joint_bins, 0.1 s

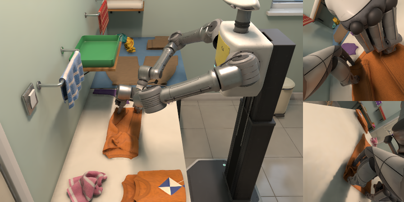R joints 36 57 -68 115 58 -35 -32, 541 -166 18, 31 1 -95, -1 100 1, 24, tips 14 23 134, 17 79 135, 7 47 80, -11 44 71. L joints 70 14 -95 73 61 -25 -7, 654 -164 17, 31 0 -95, 1 100 0, 24, tips 14 -23 134, 17 -79 135, 7 -47 80, -11 -44 71. Torso joints 771. Base. Camera 453 1150 984, 0 -82 -57, -100 0 -1

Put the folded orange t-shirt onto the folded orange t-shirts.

128 128 128 128 128 128 128 59 128 128 128 128 128 129 128 128 128 128 128 128 128 128 128 128 128 128 128 52 128 125 128 128 130 128 128 128 128 128 128 128 128 128 128 128
